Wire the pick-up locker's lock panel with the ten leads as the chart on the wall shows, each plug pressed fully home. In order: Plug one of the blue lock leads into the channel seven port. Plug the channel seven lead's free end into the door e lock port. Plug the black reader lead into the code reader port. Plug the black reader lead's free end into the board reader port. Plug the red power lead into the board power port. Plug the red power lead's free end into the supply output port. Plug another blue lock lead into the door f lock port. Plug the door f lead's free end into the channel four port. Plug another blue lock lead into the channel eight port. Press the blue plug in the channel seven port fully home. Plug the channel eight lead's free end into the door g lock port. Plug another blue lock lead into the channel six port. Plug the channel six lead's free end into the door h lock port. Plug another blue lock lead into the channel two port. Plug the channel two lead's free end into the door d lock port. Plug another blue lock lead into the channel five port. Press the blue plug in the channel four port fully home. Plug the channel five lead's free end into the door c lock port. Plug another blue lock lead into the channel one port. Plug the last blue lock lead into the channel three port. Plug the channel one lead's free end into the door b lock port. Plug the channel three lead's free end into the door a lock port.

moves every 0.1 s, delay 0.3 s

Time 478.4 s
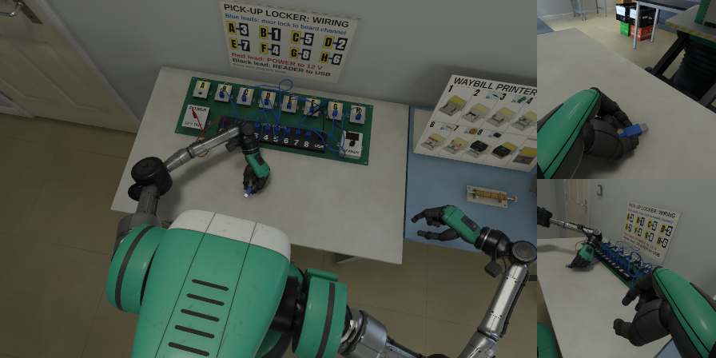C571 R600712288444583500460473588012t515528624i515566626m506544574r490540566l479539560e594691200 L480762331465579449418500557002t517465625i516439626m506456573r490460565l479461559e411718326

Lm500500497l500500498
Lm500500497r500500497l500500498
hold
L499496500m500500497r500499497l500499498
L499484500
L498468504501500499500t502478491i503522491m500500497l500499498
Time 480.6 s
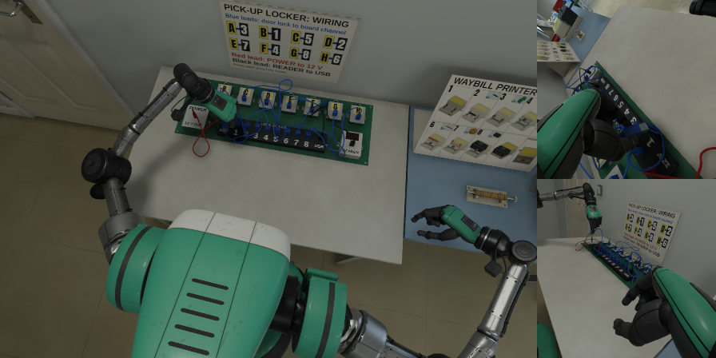C571 R600712288444583500460473588012t515528624i515566626m506544574r490540566l479539560e594691200 L460724380499597523408490538003t516464624i516438626m506455562r490457556l478458551e385697323

L476507544522496491500t503476490
L473511544521497491500i502526488
L470515544520497491500t504476490i505525489
L467521541518497492500
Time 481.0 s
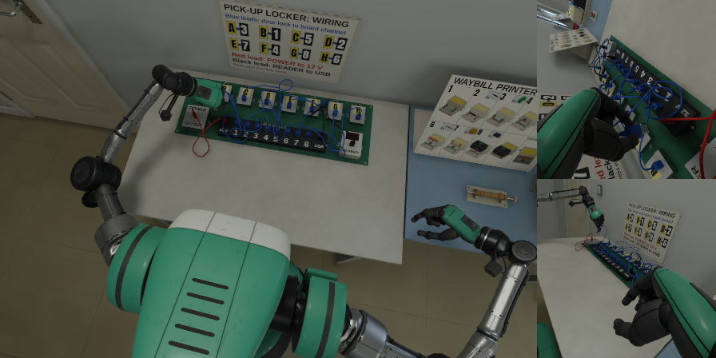C571 R600712288444583500460473588012t515528624i515566626m506544574r490540566l479539560e594691200 L451725399508585552405491530002t515463624i516439626m506455562r490457556l478458551e379701318

L465528535515497494500
L467533528511497496500e501514495
L475535521e506512500
L484533513e509511502
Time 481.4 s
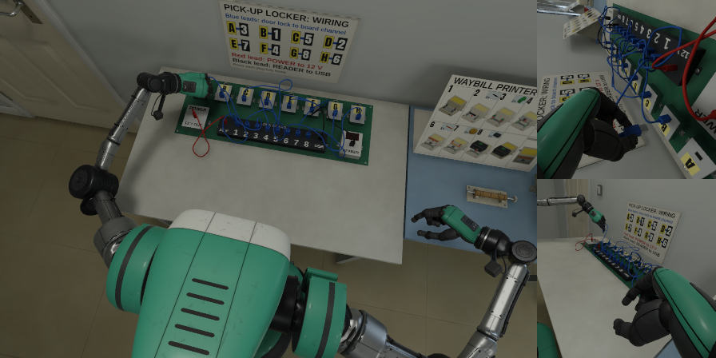C571 R600712288444583500460473588012t515528624i515566626m506544574r490540566l479539560e594691200 L438731417514567573403495524002t516464624i515439625m506455562r490457556l478458551e377707314

L492529507t504478491i504522491e509511502
L497519503t503485495i503516495e505507500
L499510500t503489496i502512496e502503500
Lt500489496
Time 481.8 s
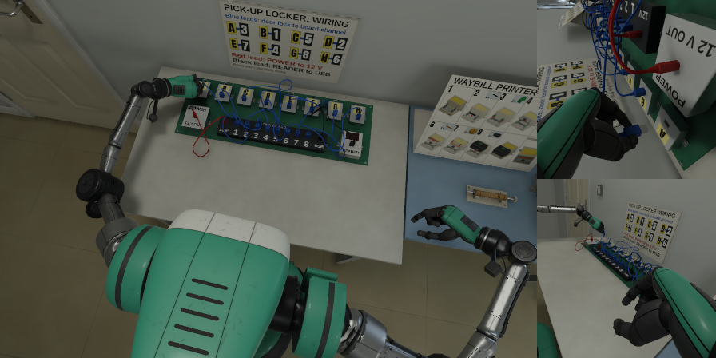C571 R600712288444583500460473588012t515528624i515566626m506544574r490540566l479539560e594691200 L429744425515561578403496522002t516464624i515439625m506455562r490457556l478458551e380712315

hold
hold
hold
hold
